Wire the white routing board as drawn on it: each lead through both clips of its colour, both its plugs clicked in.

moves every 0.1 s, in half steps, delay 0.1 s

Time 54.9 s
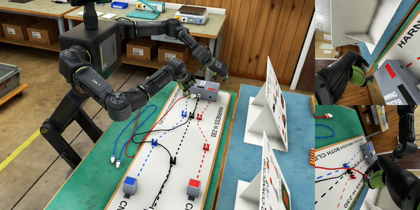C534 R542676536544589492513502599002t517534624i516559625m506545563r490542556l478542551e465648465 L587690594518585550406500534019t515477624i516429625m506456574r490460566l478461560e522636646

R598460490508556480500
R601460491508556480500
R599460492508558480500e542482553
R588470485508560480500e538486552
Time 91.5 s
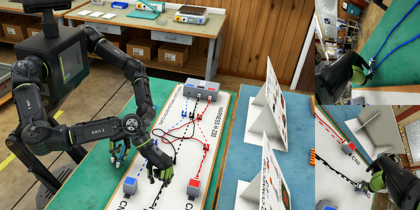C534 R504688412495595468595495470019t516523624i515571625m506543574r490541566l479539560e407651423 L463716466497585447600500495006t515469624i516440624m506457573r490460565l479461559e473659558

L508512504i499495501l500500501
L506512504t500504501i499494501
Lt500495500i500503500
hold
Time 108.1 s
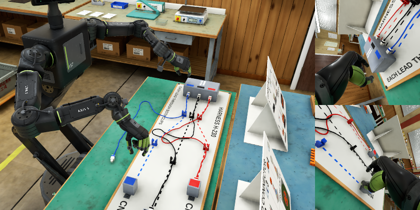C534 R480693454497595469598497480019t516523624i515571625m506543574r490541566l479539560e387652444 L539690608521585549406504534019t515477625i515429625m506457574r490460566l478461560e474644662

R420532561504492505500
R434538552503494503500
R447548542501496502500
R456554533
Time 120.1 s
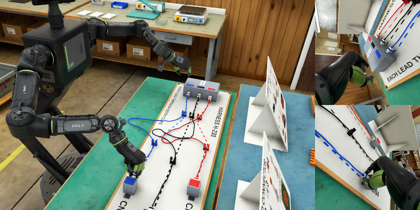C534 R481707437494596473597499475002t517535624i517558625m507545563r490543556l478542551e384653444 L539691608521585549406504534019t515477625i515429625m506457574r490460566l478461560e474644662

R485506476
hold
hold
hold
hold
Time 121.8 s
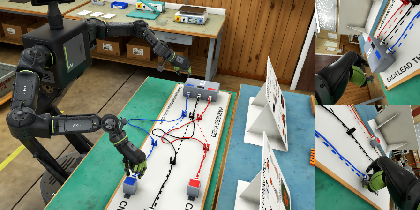C534 R480706438492596472596500474019t516523624i515571625m507544566r490542559l479539554e385653444 L539690607521585549406504534019t515477625i515429625m506457574r490460566l478461560e474645662

R502434518i500499500m500500506r500501503
R497416520i500499500m500500502r500500502l501500502
R472416523m500500502r500500502
R442426529r500499502l501500502
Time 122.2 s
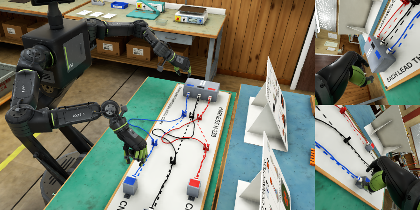C534 R479690442493596472597500474019t515523624i515571625m507543573r490541565l479539558e384648443 L539691608521585549406504534019t515477625i515429625m506457574r490460566l478461560e474645662

R420438531
R410452532l500500501
R412460532l500500501
R419464529
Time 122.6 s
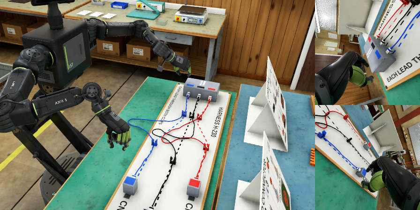C534 R463679448493596471597499474019t515523624i515571625m507543574r490541566l479539559e374643441 L539690607521585549406504534019t515477625i515429625m506457574r490460566l478461560e474645662

R440472522
R460482514
R481492507
hold
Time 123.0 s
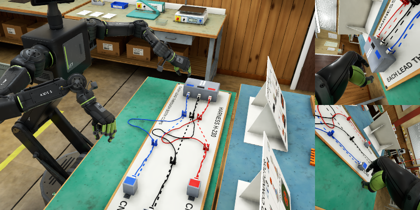C534 R451674452493596472597499474019t515523624i515571625m507543574r490541566l479539560e362638441 L539690607521585549406504534019t515477625i515429625m506457574r490460566l478461560e474645662

hold
hold
R497498503
hold
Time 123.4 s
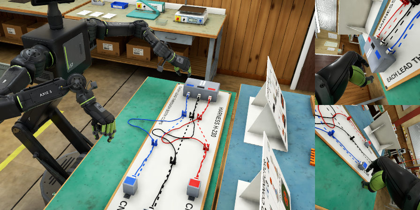C534 R451674452492596472597500474019t515523624i515571625m507543574r490541566l479539560e362638441 L539691607521585549406504534019t515477625i515429625m506457574r490460566l478461560e474645662

hold
hold
hold
hold
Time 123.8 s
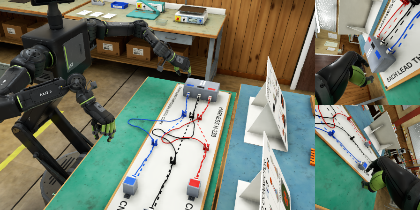C534 R451674452492596472597500474019t515523624i515571625m507543574r490541566l479539560e362638441 L539690607521585549406504534019t515477625i515429625m506457574r490460566l478461560e474645662

hold
hold
hold
hold
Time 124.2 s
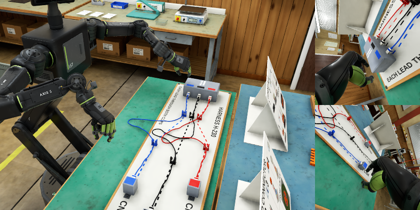C534 R451674452492596472597500474019t515523624i515571625m507543574r490541566l479539560e362638441 L539690607521585549406504534019t515477625i515429625m506457574r490460566l478461560e474645662

done
